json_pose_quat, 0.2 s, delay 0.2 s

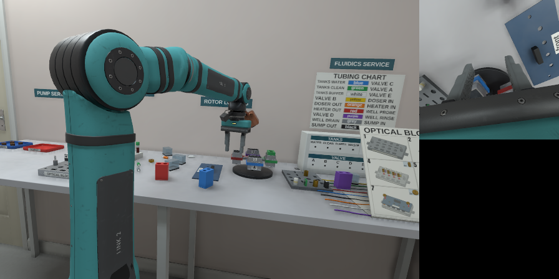R 482 -352 136, 0 0 -100, 56 83 0, 51. Base. Camera -320 -126 312, 97 -15 -17, -14 -99 5
{"arm": {"position": [0.482, -0.352, 0.136], "rotation": [0.000, -0.295, -0.956, 0.001], "gripper": 0.051}, "base": [0.000, 0.000, 0.000]}

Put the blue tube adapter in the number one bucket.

{"arm": {"position": [0.434, -0.244, 0.114], "rotation": [0.001, -0.361, -0.933, -0.002]}}
